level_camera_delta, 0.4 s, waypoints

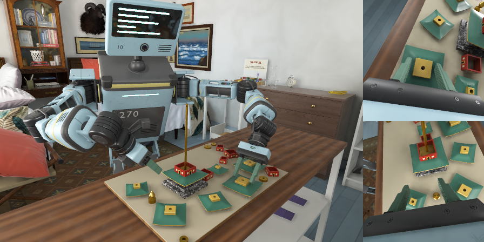R -93 351 661, 49 75 45, 68 0 -73, 65. L 232 426 728, -43 74 -51, -76 0 65, 54. Base. Camera 477, 1 29 96, 100 -2 0

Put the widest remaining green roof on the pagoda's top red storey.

R500500500 L500507500 B500500500
